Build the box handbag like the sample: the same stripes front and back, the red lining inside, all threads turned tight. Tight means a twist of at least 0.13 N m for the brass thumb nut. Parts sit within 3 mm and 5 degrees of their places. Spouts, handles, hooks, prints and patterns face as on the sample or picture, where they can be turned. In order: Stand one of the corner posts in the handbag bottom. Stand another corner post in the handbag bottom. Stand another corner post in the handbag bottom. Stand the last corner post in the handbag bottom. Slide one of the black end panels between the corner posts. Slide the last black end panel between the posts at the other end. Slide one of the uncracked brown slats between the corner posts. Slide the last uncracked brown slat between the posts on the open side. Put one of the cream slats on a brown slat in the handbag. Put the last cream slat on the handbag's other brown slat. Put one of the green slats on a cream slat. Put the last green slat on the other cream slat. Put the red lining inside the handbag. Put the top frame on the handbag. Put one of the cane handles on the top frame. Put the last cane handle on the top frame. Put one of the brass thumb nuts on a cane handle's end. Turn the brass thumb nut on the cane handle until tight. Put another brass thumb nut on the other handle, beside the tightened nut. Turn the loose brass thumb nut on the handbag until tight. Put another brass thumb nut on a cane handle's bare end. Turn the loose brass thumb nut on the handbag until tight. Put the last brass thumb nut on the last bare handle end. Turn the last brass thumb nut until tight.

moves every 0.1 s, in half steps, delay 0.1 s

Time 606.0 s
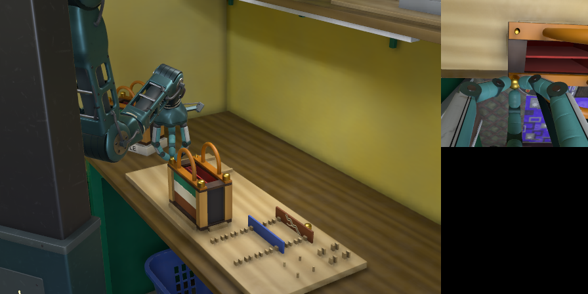C523 R464661614500600499521499402013t500485653i513507652m487507653e436620541

R502498501500384500500
R503504503500382502500m500500499
R500508502500396502500
R500510502500478500500
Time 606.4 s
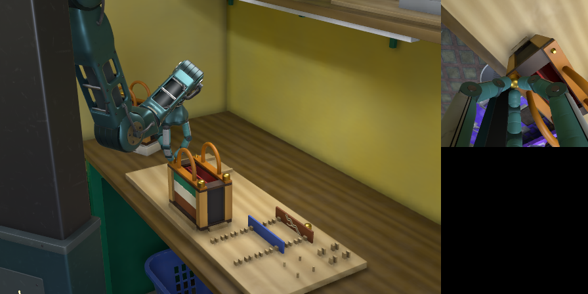C523 R464661614500600500586500449012t500486653i512507652m488507652e443617551

R500512500500566500500
R499510496500612500500
R499508496500620500500
R500504498500622500500
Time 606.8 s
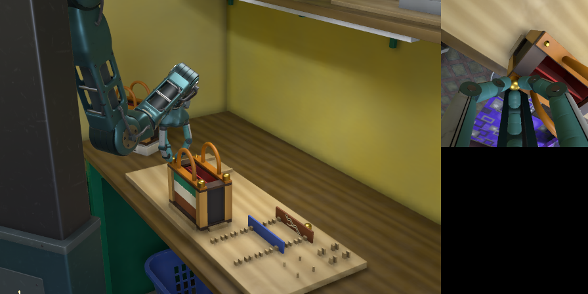C523 R464662614500600500539500408013t500485653i513507652m487507652e438619544

R500498500500606498500m500500501
R500494500501524498500
R500492498502436500500
R500494500500394500500
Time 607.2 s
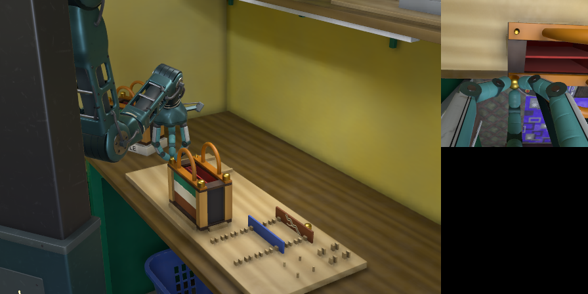C523 R464661614500600499521499402013t500485653i513507653m487507653e436620541

R502498501500384500500
R503502503500380502500
R500508502500398502500
R500510502500478500500
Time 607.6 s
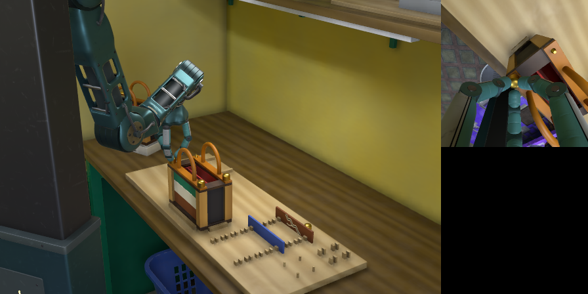C523 R464661614500600500586500449013t500485653i513507652m487507653e444617551

R500512500500566500500
R500510498500612500500m501500499
R499508496500620498500
R500504498500622498500
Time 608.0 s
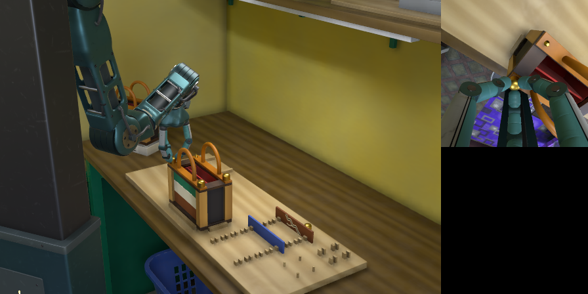C523 R464662614500600499539499408013t500485653i513507652m487507652e438619544

R500498500502606500500
R500494500502524500500
R500492498500436500500
R500494500500392500500
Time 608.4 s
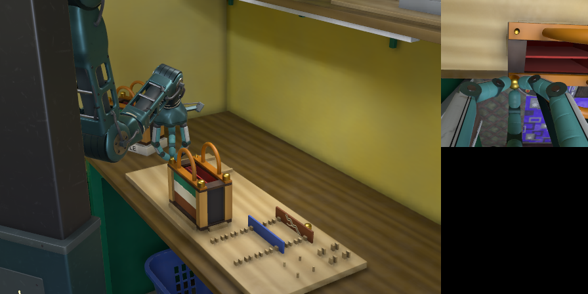C523 R464661614500600499521499402013t500485653i513507653m487507652e436620542

R502496501502384500500
R503502503502384500500
R500508502500398502500
R500512500500478502500
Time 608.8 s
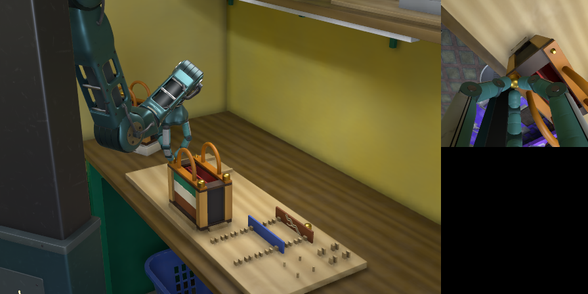C523 R464661614500600500586500449013t500485653i513507652m487507652e443617551

R500512500500566500500
R500510498500610498500
R500508498500620498500
R500504498500622500500
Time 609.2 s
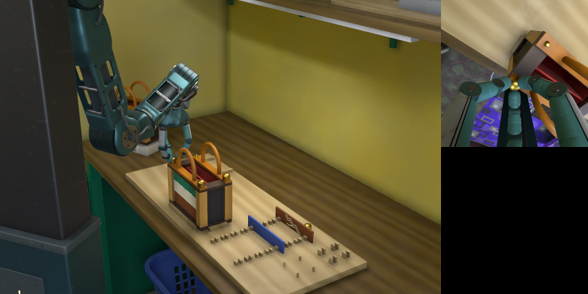C523 R464662614501600500539499408013t500485653i513507652m487507652e438619544

R500498500500606500500m500500501
R500494500500524500500
R500492498502436500500
R500492498502392500500
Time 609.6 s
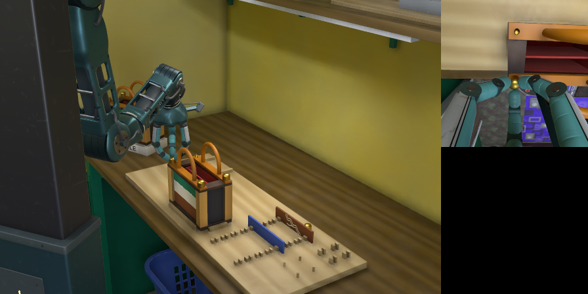C523 R464661614500600499521499402013t500485653i513507653m487508653e436620542

R500496500502384500500
R503502503500382500500
R503504503500390500500
R500502502500430502500
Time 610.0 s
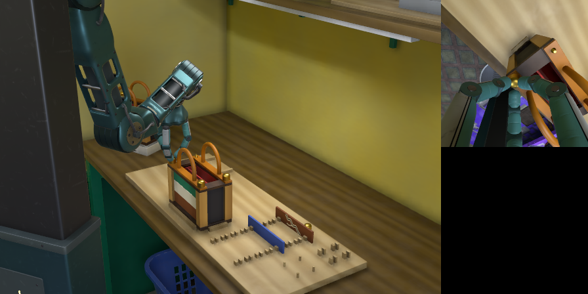C523 R464661614501600500587499451013t500485653i513507652m487508653e444617551

hold
hold
hold
hold
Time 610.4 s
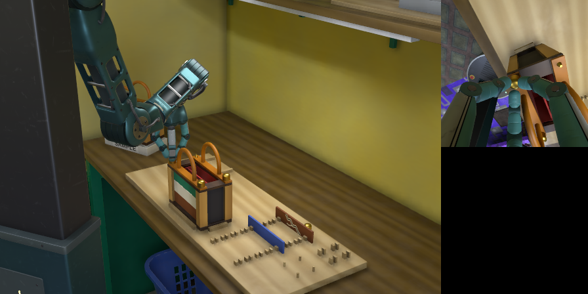C523 R464661614500600500592500461013t500485653i513507652m487508653e445616553

R503510503498548499500
R503516503498596499500
R500512500500616500500
R500510498502620500500m501499499
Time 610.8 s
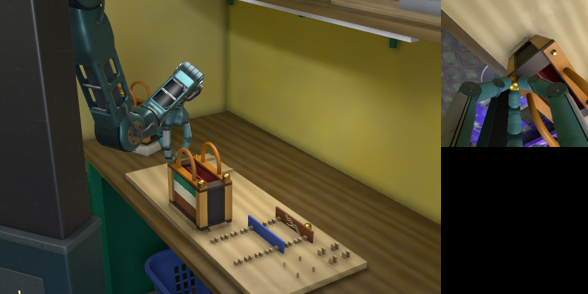C523 R464662614500600499558499418013t500486652i513507652m486508653e440618546

R500506500501620498500
R500500502500604498500
R500496502500522500500
R500494500500434500500
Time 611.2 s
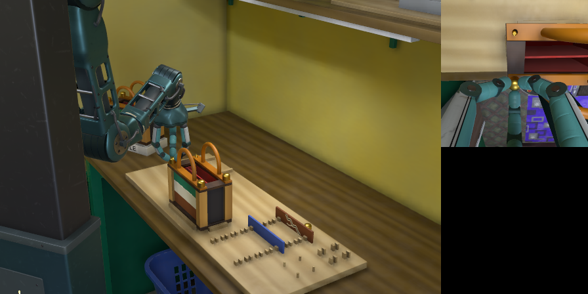C523 R464661614500600499502499400014t500485653i513508653m487508652e435620541

R500494500502390500500
R500498500502382500500
R502504501500382500500
R500508502500398502500
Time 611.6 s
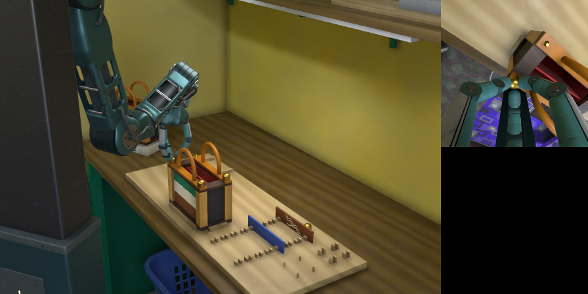C523 R464661614501600500576499435013t500485653i513507652m487507652e442617549

R500510502500480502500
R500512500498566500500
R500510498498610499500
R500508498500620498500
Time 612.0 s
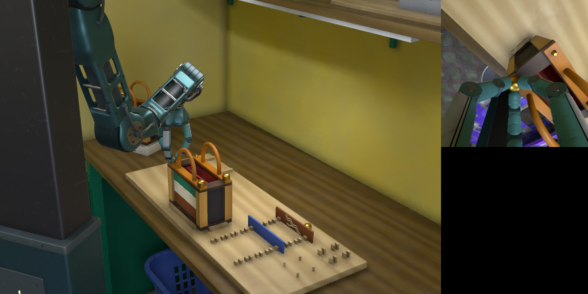C523 R464662614500600499559499419013t500485652i513507652m486508652e440618546

R500504500501622498500
R500500500502606500500m501499501
R500496500502526500500
R500492500500436500500
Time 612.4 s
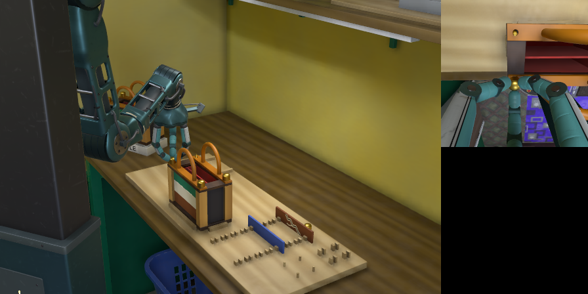C523 R464661614500600499503499400014t500485653i513508653m487508653e435620540

R500494502500392500500
R502498501502384500500
R502504501502382500500
R500508502500398502500m500500499
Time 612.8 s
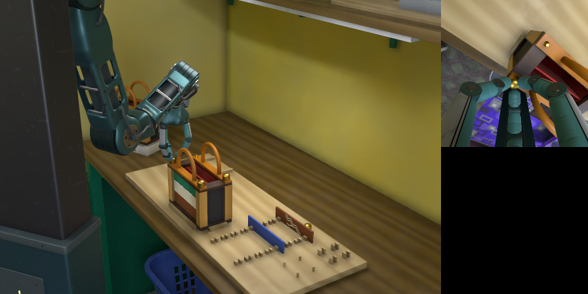C523 R464661614501600500576499435012t500485653i513507652m488507653e442617549

R500510502500478502500
R502512500500566500500
R501512498500612498500
R500510498500622498500
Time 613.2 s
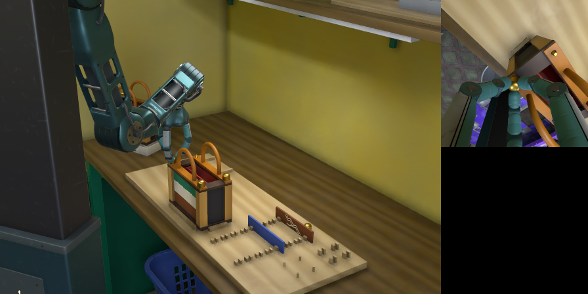C523 R464662614500600500558500419013t500485653i513507652m487508652e440618546

R500504500500622500500
R500500500500606500500
R500496502501524498500
R500492500501436498500m501499500
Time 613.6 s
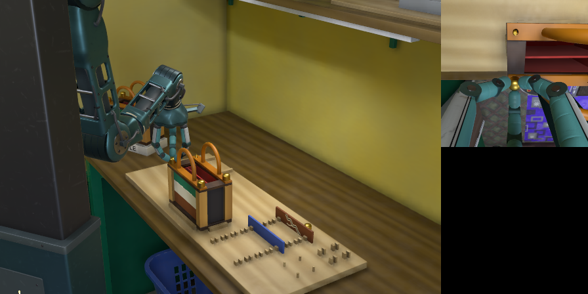C523 R464662614500600499503499400014t500485653i514508653m487508652e435620540

R502492500500394500500
R502496501500384502500
R502504501500382502500
R500508502500398502500
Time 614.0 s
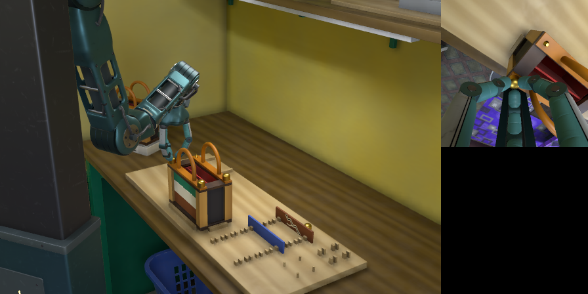C523 R465661614500600499576499434012t500485653i513507652m488507652e442617549

R500510502500478500500
R500514500500566500500
R500512498500610498500
R500510498500620498500
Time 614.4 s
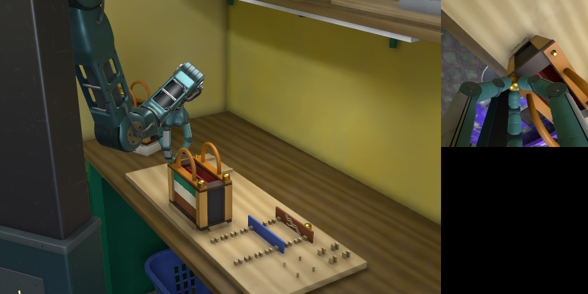C523 R464662614500600499559499419013t500485653i513507652m487508652e440618546

R500506500500622498500
R500500502502606500500
R500494502502526500500
R500492500502438500500
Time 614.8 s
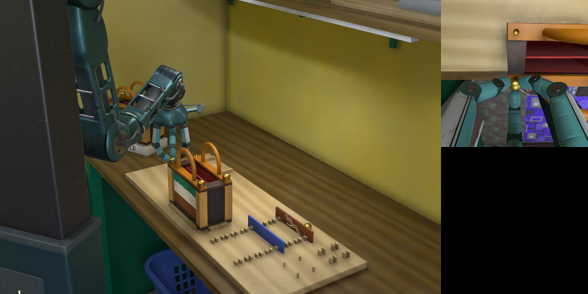C523 R464662614499600499503499400015t500485653i514508653m487508653e435620541

R502494500502394500500
R502496501502384500500
R502502501500382500500
R500508502500398500500
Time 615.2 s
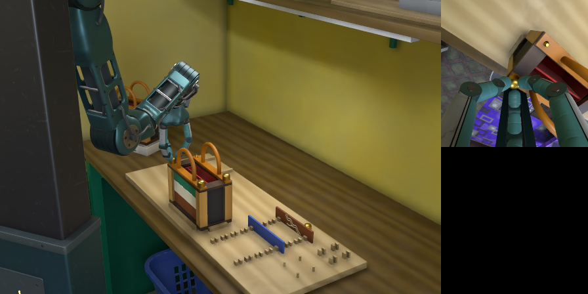C523 R464661614501600499576499435012t500485653i513507652m488507652e442617549

R500512502500478500500
R500512500500566500500
R500512498500610500500
R500510498500620500500
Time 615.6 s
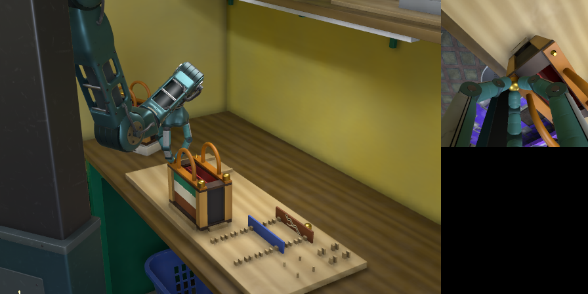C523 R464662614500600499558499419014t500485653i513507653m487508652e440618546

R500504500500622498500
R500498502501606498500
R502494501502524500500
R502492500502438500500
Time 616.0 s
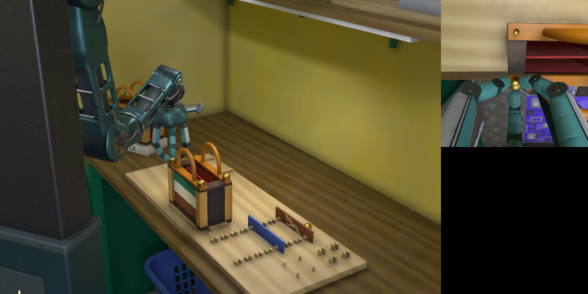C523 R464662614500600499503499400015t500485653i514508653m487508653e435620541

R502492500502394500500
R502496501500384500500
R500504502500382500500
R500510502500398502500
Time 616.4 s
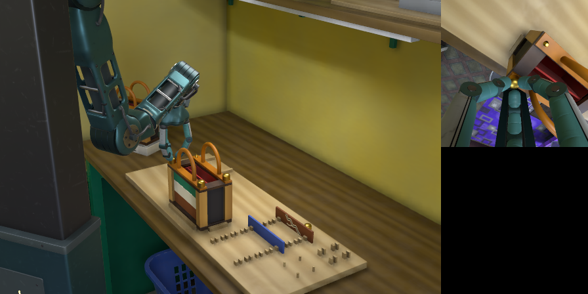C523 R464661614501600499576499435012t500485653i513507652m488507652e442617549

R500512502500480502500
R500512500500566500500
R500512498500610498500
R500510498500620498500
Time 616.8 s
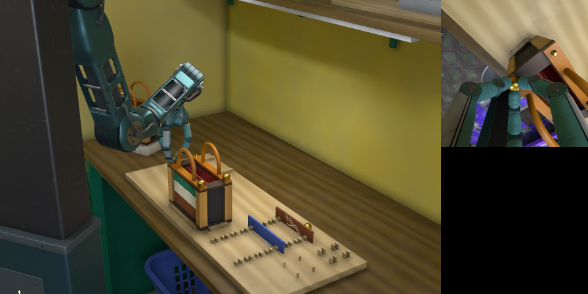C523 R464662614500600499559500419014t500485653i513508652m487508652e440618546

R500504500500622498500
R500498502502606500500
R502494501502526500500
R502492500502438500500
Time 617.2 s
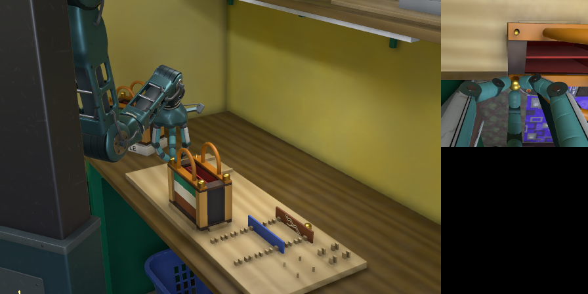C523 R464662614500600499503499400015t500485653i514508653m487508653e435620540

R502492500500394500500
R502496501500382500500
R500502502500382500500
R500506502500390502500
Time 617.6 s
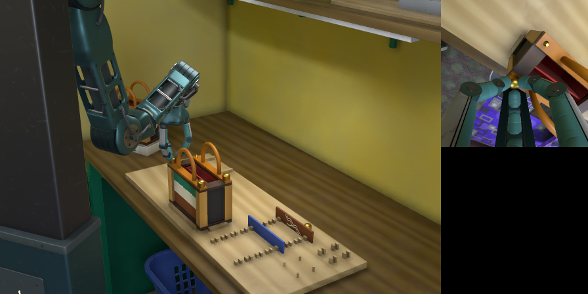C523 R464661614501600499576499435013t500485653i513507652m488507652e442617549

R500502502500430502500
hold
hold
hold
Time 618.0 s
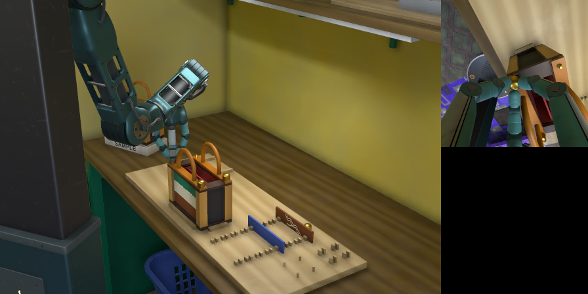C523 R464661614500600500592500461013t500485653i513507652m487507652e445616553

R502502500500500500500
R500504500500508500500
R500508500500548500500
R500512498500592498500
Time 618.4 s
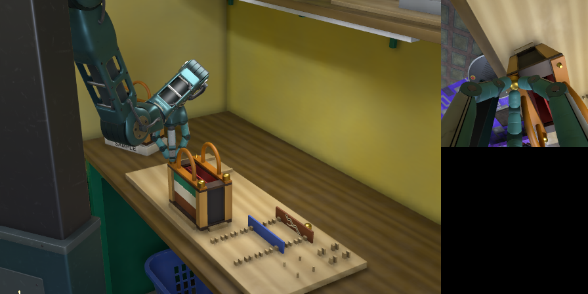C523 R464662614500600499586500449013t500485653i513507652m487508652e444616551

R500510498500614498500
R500508498500620500500
R500504500502620500500
R500498500501604498500
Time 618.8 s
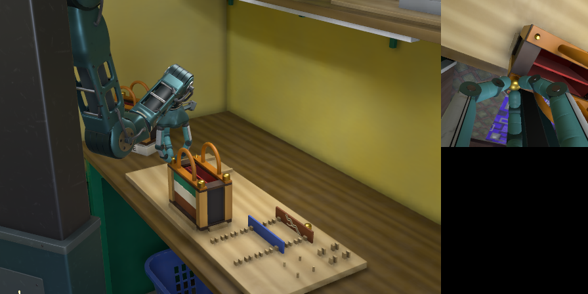C523 R464662614500600499518499402014t500484653i514508653m487508653e436620541

R500494500501524498500
R502490500500436500500
R502492500500392500500t500502499i498499499
R500498502500382500500
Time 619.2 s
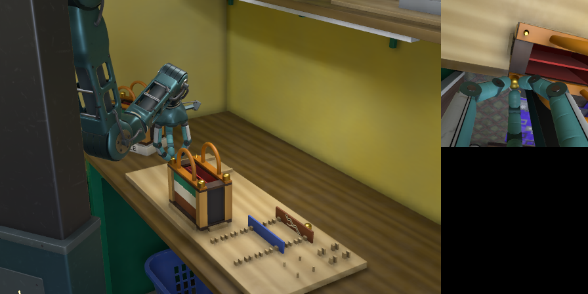C523 R464661614501600499541499409013t500485653i513507652m487507652e438619544

R500504502500382502500t500500499
R500508502500398502500t500499500
R500510502500480502500
R500512500500566500500
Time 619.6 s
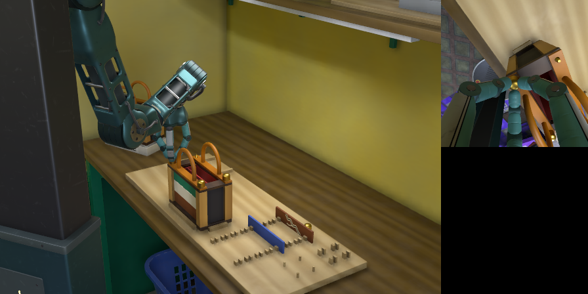C523 R464662614500600500585500447013t500486652i512507652m487508653e443617551

R500510498500610498500i501500501
R500508498500620500500t500500501
R500504500500622500500
R500498502500606500500
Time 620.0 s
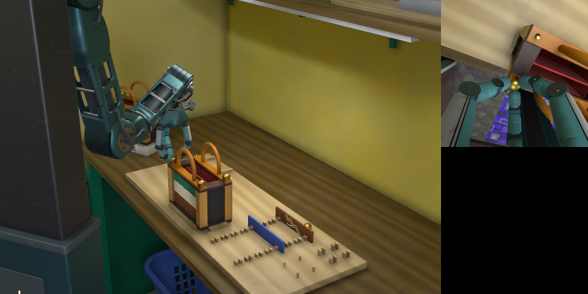C523 R464662614500600499519499402015t500484653i514508653m487507652e436620542

R502494501501526498500
R502492500502438500500t500501500i498499499
R501492498502392500500
R502496500502382500500
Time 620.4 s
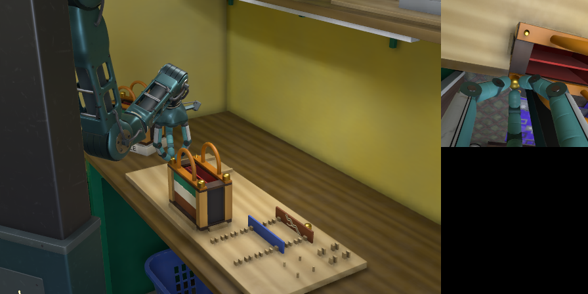C523 R464661614500600499541499409013t500485653i513508653m487507652e438619544

R501504504500382500500
R501508504500398500500
R500510502500478502500
R500512500500566500500t500500499
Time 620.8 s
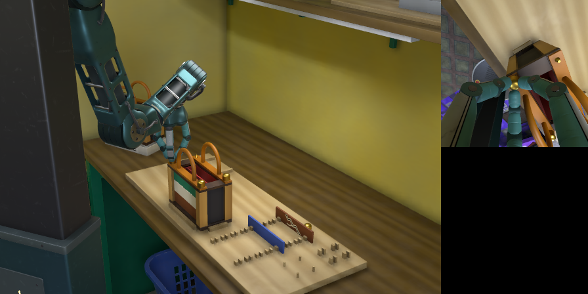C523 R464662614500600500585500447013t500486653i513507653m487508653e443617551

R500512498500612498500
R500508498500622500500
R500504500500622500500
R502498501500604500500
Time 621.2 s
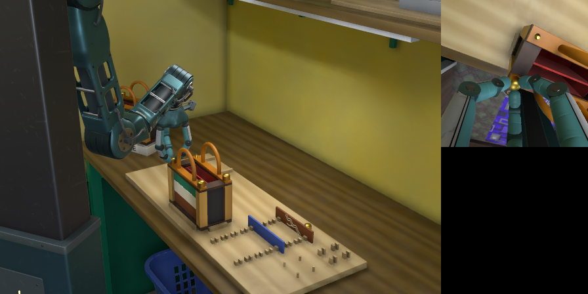C523 R464662614500600499518499402015t500485652i514508653m487508652e436620542

R502492500502524500500t500501500
R500490498502438500500i498499499
R502492500502394500500
R502498501502382500500
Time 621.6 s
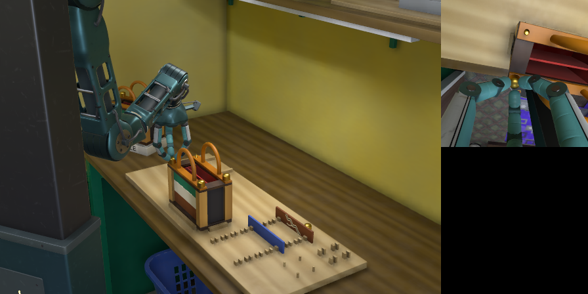C523 R464661614500600499541499409013t500485652i513507652m487507652e438619544

R503504503500380500500
R501508504500398500500
R500510502500480500500
R500512498500566500500
